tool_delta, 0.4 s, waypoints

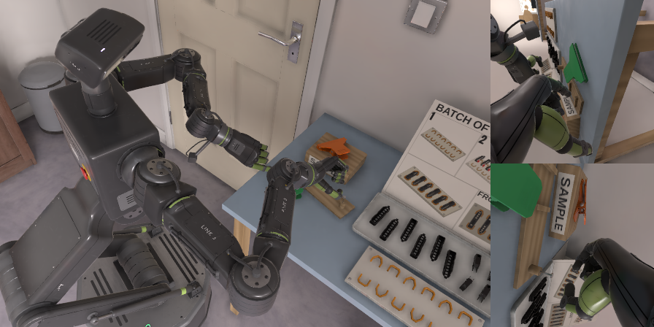R 308 806 668, 83 50 -23, 27 0 96, 12, tips 17 28 107, 17 66 108, 7 44 74, -10 41 66, -21 39 59. L 87 841 801, 61 64 47, -61 0 79, 59, tips 15 4 124, 15 -97 125, 7 -44 74, -10 -40 66, -22 -39 60. Base. Camera 892, 3 73 68, 100 -5 0

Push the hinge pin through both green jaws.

R528499542500500500499t500500500i500500500m500500500r500500499l500500500 L500500500500500500499t500500500i500500500m500500500r500500500l500500500 B500500500
